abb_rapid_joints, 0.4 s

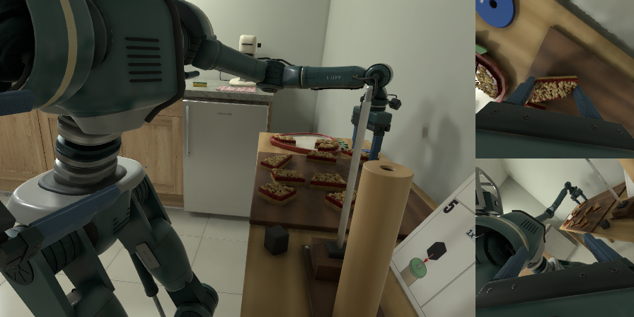R joints -32 24 60 129 -35 103 -22, 181 -292 221, 17 98 0, 79 -14 -60, 110. L joints 64 50 -57 73 -110 96 43, 538 389 56, 1 1 -100, 45 -89 0, 76. Torso joints 405. Base. Camera 397 -499 314, -23 91 -34, 96 26 5
T_ROB_R: MoveAbsJ [-31.9,23.6,60.1,128.6,-35.0,103.3,-21.6], vmax, fine, tool0;
T_ROB_R: g_MoveTo 110.0;
T_ROB_L: MoveAbsJ [63.7,50.1,-56.8,72.9,-110.1,96.3,43.3], vmax, fine, tool0;
T_ROB_L: g_MoveTo 76.4;
Set_torso [405.3];
Set_base [0.0,0.0,0.0];

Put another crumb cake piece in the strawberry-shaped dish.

T_ROB_L: MoveAbsJ [65.3,50.3,-56.4,73.4,-109.5,98.4,43.5], vmax, fine, tool0;
T_ROB_L: g_MoveTo 72.0;
Set_base [0.0,0.1,0.0];
